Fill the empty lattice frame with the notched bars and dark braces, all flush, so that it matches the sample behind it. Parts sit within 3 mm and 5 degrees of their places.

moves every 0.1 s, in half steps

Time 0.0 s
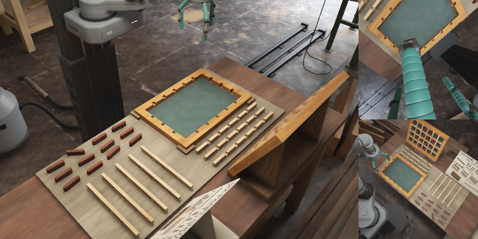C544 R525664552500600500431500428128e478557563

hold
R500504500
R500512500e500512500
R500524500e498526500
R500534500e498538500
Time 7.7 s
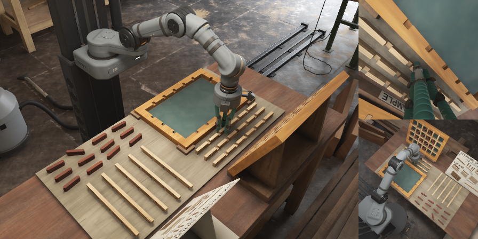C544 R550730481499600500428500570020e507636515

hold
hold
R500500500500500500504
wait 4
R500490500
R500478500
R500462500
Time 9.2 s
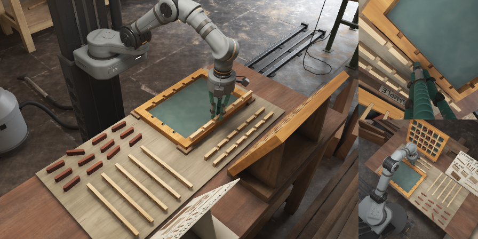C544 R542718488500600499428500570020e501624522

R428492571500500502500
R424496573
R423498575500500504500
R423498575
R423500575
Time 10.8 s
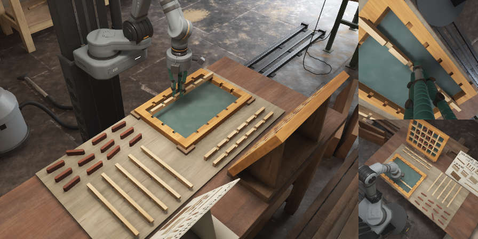C544 R505721524498600499428500569020e478603552

hold
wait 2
R500502500
R500506498
R500510498
R500510498
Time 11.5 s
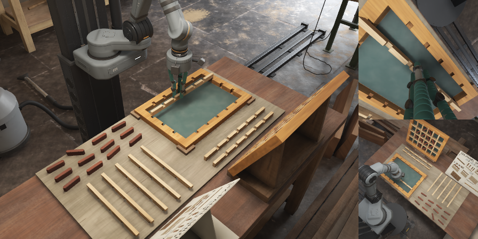C544 R505722523498600499428499569020e479604551

R500508500
R500508504
R502508504
R502508502
R500510500
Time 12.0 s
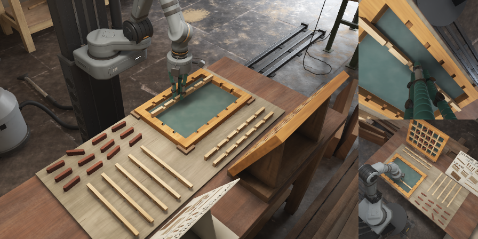C544 R505724524498600499428499570020e480605550

R500510500500500498500
R500510500
R500510498502500498500
R498510498
R500508500
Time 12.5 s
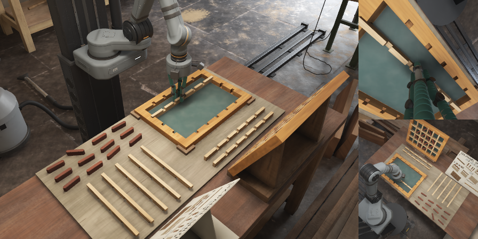C544 R505727523499600500428500569020e481605547

R500508500
R500508500
R500506500
hold
hold
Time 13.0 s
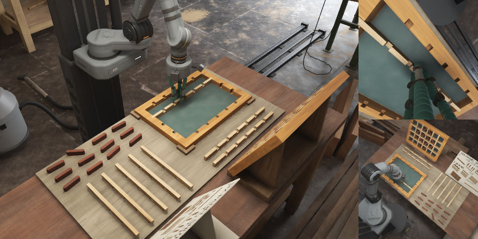C544 R505729523499600499428500569020e482606546

hold
R500500500502500500514
R500500500502500500510
hold
hold
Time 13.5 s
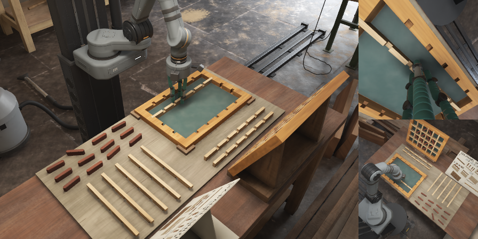C544 R505729523499600500428499569030e482606546

hold
hold
R500490500
R502478498
R507470491
R518468482
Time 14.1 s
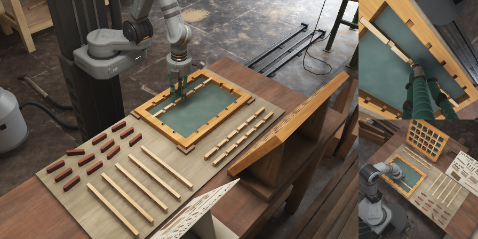C544 R506725523500600500428500569030e480605548

R539474462
R557484445
R570494431
R576500427
R579500424
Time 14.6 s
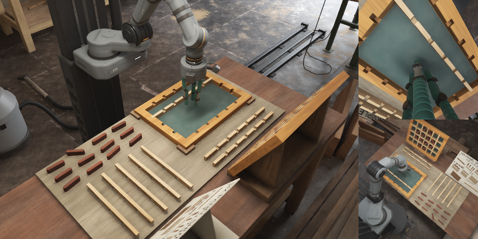C544 R521721508499600501428499570030e488610538

R577502425
R579502422
R577502423498500496500
R577500425
R577502425
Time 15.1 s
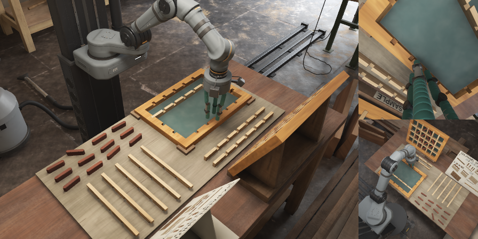C544 R542720488499600500428499570030e501624522

R572506429
R561510440
R544510456
R531512469
R518512482
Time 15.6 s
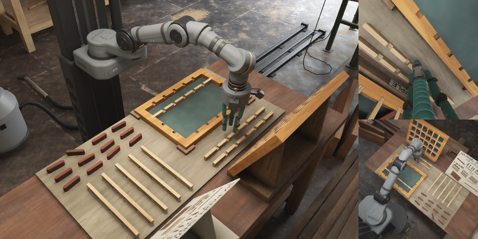C544 R556722475499600500428499570030e510643509

R509510493
R504504498
hold
hold
hold
hold
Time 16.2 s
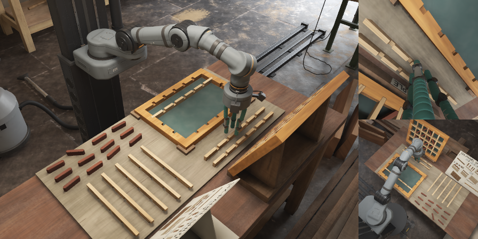C544 R557724474500600500428500570030e510645508

R500508502
R500516502
R500518500
R500516498
R500516500
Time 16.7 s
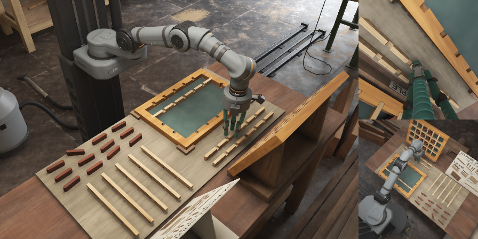C544 R557728474500600500428500570030e511646508

R500514500
R500508500
hold
R500500500
R500500500500500500483
hold
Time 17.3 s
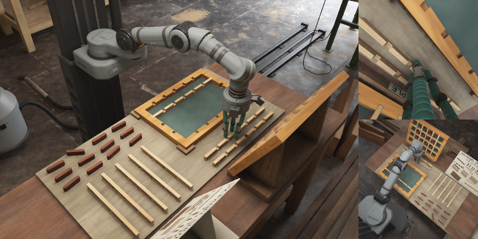C544 R557729474500600500428500570030e511647508

hold
R500502500
hold
hold
hold
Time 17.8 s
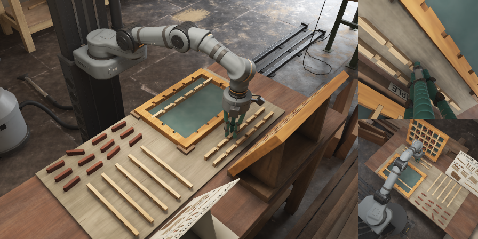C544 R557730474500600500428500570020e511647508

R500500500500500502504
hold
hold
hold
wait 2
R500492500
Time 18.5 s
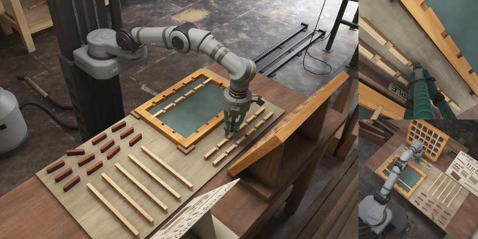C544 R557730474499600500428500570020e511648508

R500482500
R500464500
R498454502
R489456511
R476466522
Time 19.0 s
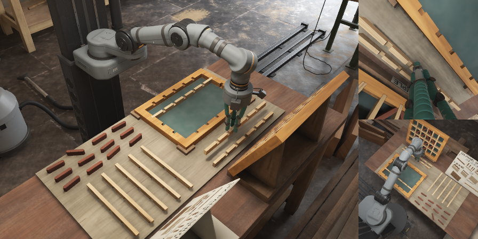C544 R557721475499600500428500570020e509643509

R459476540
R443484557
R432492568e460420568
R426496571
R424500573500500504500
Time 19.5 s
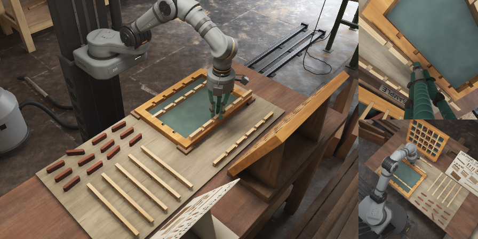C544 R544717487501600499428501570020e499621524

R424500571
R424500571500500504500
R428502569
R435506562
R446508551
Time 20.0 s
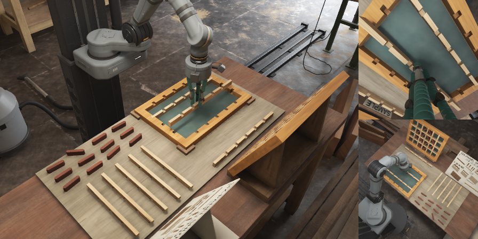C544 R524717505500600498428502570020e487609540

R461510536
R476512522500500504500
R487512513
R495508507
R498504502
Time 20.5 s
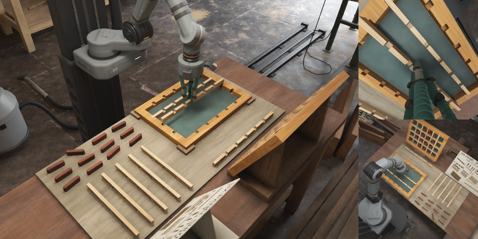C544 R516720513498600498428500570020e485607544

hold
hold
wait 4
R500502498
R502504498
R502506498502500498500
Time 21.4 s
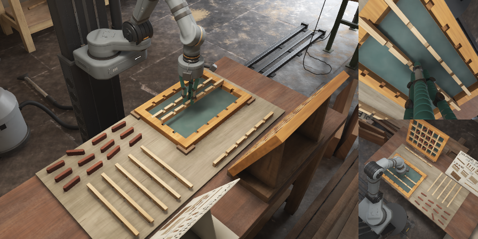C544 R516721513498600499428500570020e486608543

R500508500
R500510502
R502508504
R502508504
R500508502
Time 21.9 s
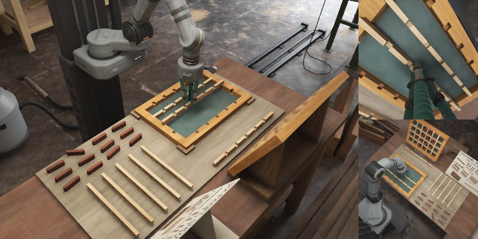C544 R517723513499600499428500569020e487609542

R500510500
R500510500
R500510498
R500510498
R500510500502500498500
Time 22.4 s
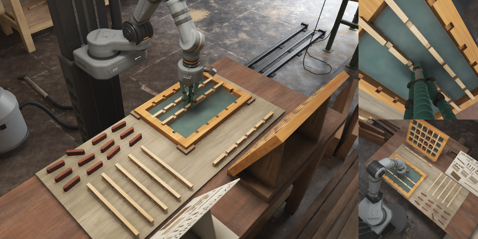C544 R516726513499600499428500569020e488610541

R500508500
R498508500
R500508500
R500506500
hold
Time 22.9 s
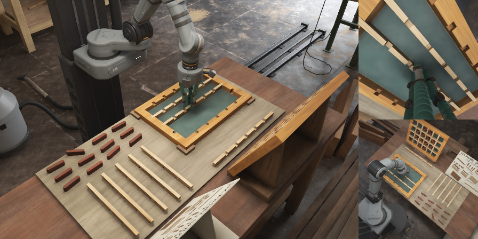C544 R516728513500600500428500569020e489610539

hold
R500500500500500500514
R500500500500500500510
hold
hold
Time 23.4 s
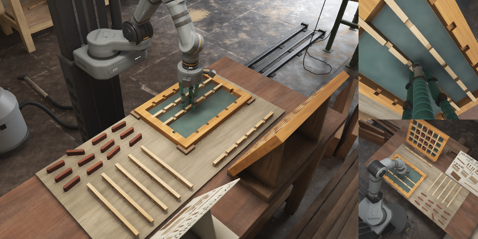C544 R516728513500600500428500569030e489610540

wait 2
R500492500
R502482498
R507472493
R517468484
R533474467500500498500
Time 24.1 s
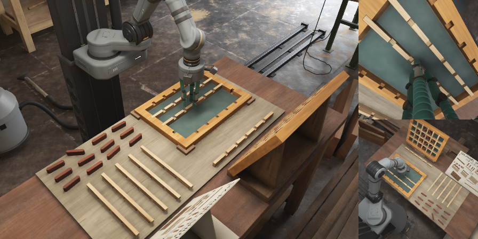C544 R517724512500600500428500570030e487609541

R550486449498500496500
R565494438498500496500
R572498431498500496500
R576500427495500494500
R576502427493500493500
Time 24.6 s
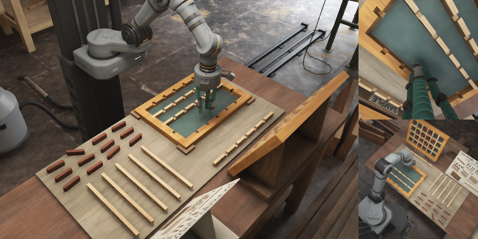C544 R535721495502600497428503570030e495617530

R576500427493500493500
R576500427495500494500
R574502427495500494500
R572504429495500492500
R566506436495500492500
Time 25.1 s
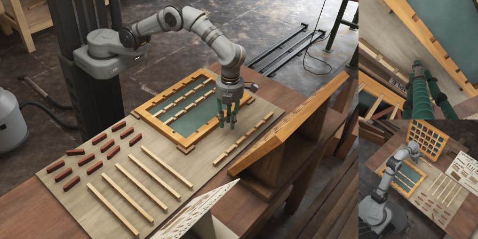C544 R555721476506600494429509570030e506633516

R555508447495500494500
R541512460
R528514473
R515510485
R507508493
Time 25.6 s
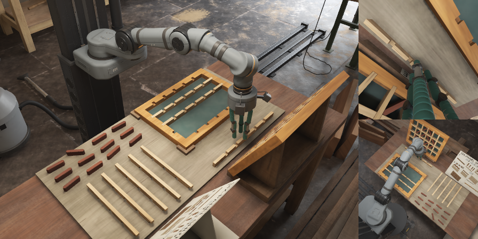C544 R564723467508599492429511570030e511648507

R504504498
hold
hold
hold
hold
R500508500498500500500
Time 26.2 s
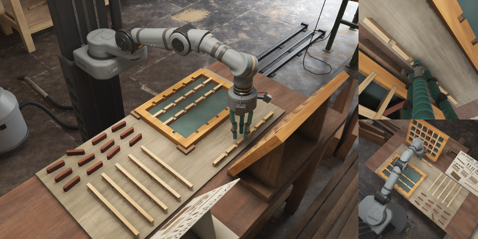C544 R565724467509599492429512569030e511649507

R500516500
R500516500
R500516500
R500516500
R500514500
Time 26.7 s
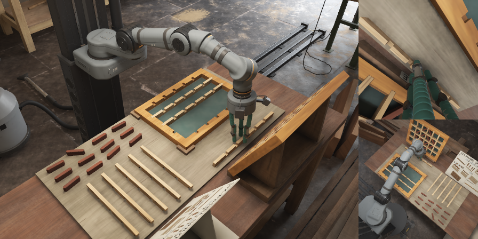C544 R565728467508599491429512569030e511649508

R500508500
hold
hold
R500500500500500500483
hold
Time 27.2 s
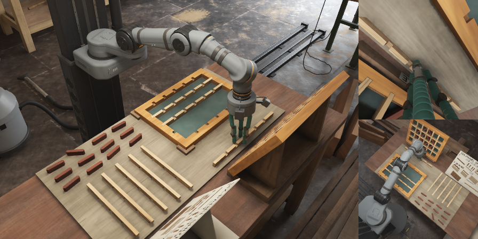C544 R565729467508599491429512569026e512650508

hold
hold
hold
hold
hold
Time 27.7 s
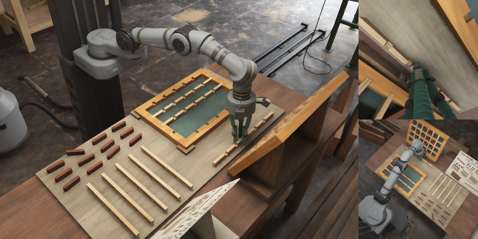C544 R565729467508599491429512569020e512650508

R500502500500500500504
hold
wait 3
R500492500
R500480500
R500460498
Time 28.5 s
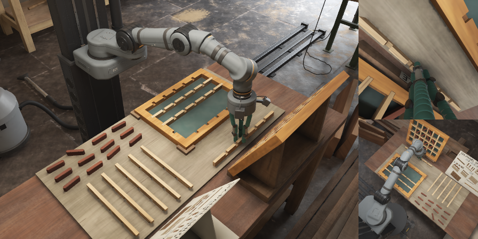C544 R565728467508599491429512569020e511649508

R496450502
R485454513
R471468531502498502500
R452478551502500504500
R436488564503500508500
